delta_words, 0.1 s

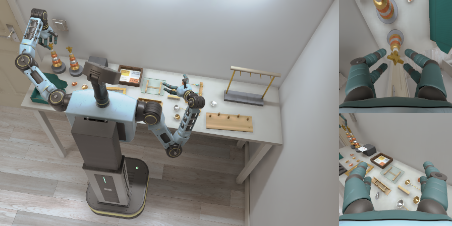R 117 1335 1044, -46 34 82, 87 0 49, 112, tips 19 -66 131, 19 66 131, -19 66 131, -19 -66 131. L -652 1375 1338, 0 100 0, -45 0 -89, 36, tips 19 26 131, 19 -26 131, -19 -26 131, -19 26 131. Base. Camera 1608, 5 85 53, 100 -6 0

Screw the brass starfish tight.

R right 0i500500500m500500500 L down 1 ccw 39 close 1t500500500i500500500m500500500r500500500 B500500500
